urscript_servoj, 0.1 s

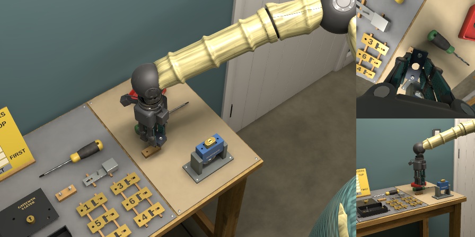R joints 112 -10 68 85 -65 -69 50, 611 351 99, 1 0 -100, 60 -80 1, 32. Torso joints 612. Camera -180 530 1262, 57 -18 -80, -31 -95 0
servoj([1.9611, -0.1778, 1.1934, 1.4850, -1.1285, -1.1957, 0.8640])
rq_move(183)
set_torso([0.612])

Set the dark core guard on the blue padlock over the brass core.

servoj([1.9781, -0.1113, 1.2426, 1.5729, -1.1413, -1.2351, 0.6287])
rq_move(216)
